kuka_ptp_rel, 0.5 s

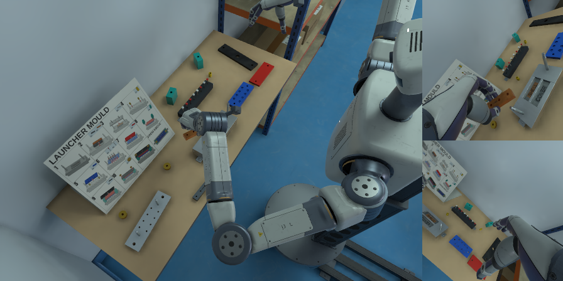R joints -5 127 31 119 107 -63 48, 461 -275 394, 0 0 -100, 100 0 0, 96, tips 15 -12 123, 21 106 124, 4 106 125, -13 107 122, -28 104 102. L joints 74 41 -68 107 62 -69 27, 582 94 188, 8 0 -100, -81 59 -6, 17, tips 16 -31 124, 24 -63 125, 6 -63 125, -10 -42 56, -22 -42 50. Torso joints 666. Base. Camera 324 591 1045, 19 -48 -86, -93 -37 0

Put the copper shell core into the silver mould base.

R: PTP_REL {A1 -0.03, A2 0.07, A3 0.04, A4 0.00, A5 0.02, A6 0.01, A7 0.05}
L: PTP_REL {A1 -0.08, A2 -13.06, A3 -5.64, A4 2.83, A5 -20.49, A6 -15.46, A7 31.06}
L: GRIP(2.1)
